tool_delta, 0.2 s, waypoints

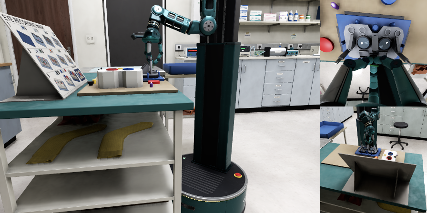R -41 55 1107, -1 100 4, 31 -3 95, 5, tips 0 -10 151, 8 5 151, -12 7 152. Base. Camera 1014, 0 26 97, 100 1 0

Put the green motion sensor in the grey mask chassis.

R499499513497498494495t499505497i496502499m512490492 B500500500
